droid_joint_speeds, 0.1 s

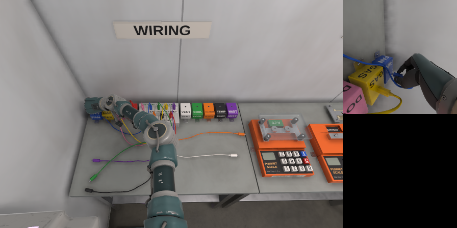R joints 80 2 -108 47 -27 21 48, 715 197 79, 73 30 -62, -38 92 0, 2, tips 16 35 124, 16 59 126, 7 45 62, -10 43 55, -22 42 51. Torso joints 687. Base. Camera 114 -176 910, 54 -2 -84, -2 -100 1

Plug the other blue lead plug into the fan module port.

[-0.06, -0.02, 0.04, -0.07, -0.01, 0.02, -0.06, 1.00, 0.000, 0.000, 0.000, 0.000, 0.000, 0.000, 0.000, 0.000, 0.000, 0.000, 0.000, 0.000, 0.000, 0.000, 0.000, 0.000, 0.000, 0.000, 0.00]
